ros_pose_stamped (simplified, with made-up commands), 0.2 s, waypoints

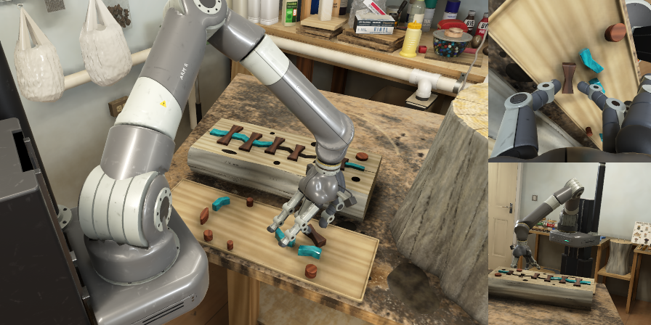R 533 55 61, -7 0 -100, -100 4 7, 30, tips 0 -28 176, 30 124 157, 0 25 178, -30 118 162. Base. Camera -34 -510 794, 43 70 -57, 85 -52 0
pose: {position: {x: 0.5326, y: 0.0546, z: 0.0606}, orientation: {x: 0.692, y: -0.721, z: -0.024, w: 0.023}}
gripper: {position: 0.0299}
thumb: {thumb_x: 0.0000, thumb_y: -0.0282, thumb_z: 0.1758}
index: {index_x: 0.0303, index_y: 0.1242, index_z: 0.1574}
middle: {middle_x: 0.0000, middle_y: 0.0251, middle_z: 0.1783}
ring: {ring_x: -0.0303, ring_y: 0.1184, ring_z: 0.1625}
base: {forward: 0.0000, left: 0.0000, turn_left: 0.000}

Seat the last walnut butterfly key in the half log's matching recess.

pose: {position: {x: 0.5326, y: 0.0547, z: 0.0525}, orientation: {x: 0.693, y: -0.720, z: -0.024, w: 0.023}}
gripper: {position: 0.0202}
thumb: {thumb_x: 0.0000, thumb_y: -0.0232, thumb_z: 0.1758}
index: {index_x: 0.0303, index_y: 0.1255, index_z: 0.1561}
middle: {middle_x: 0.0000, middle_y: 0.0190, middle_z: 0.1783}
ring: {ring_x: -0.0303, ring_y: 0.1250, ring_z: 0.1570}
base: {forward: 0.0000, left: 0.0000, turn_left: -0.001}
